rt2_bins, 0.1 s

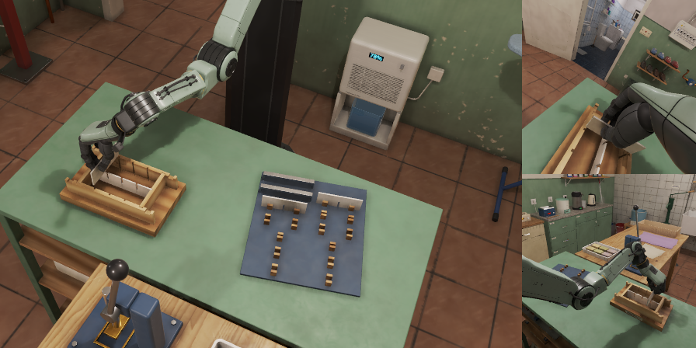R 621 -447 139, 13 -7 -99, -35 -94 3, 0, tips 20 46 148, 31 65 150, 8 65 149, -13 52 67. Base. Camera 1602 -65 1333, -64 4 -77, -2 100 7

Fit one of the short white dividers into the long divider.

0 128 128 127 128 128 128 255 128 128 128 128 128 128 128 128 128 128 128 128 128 128 128
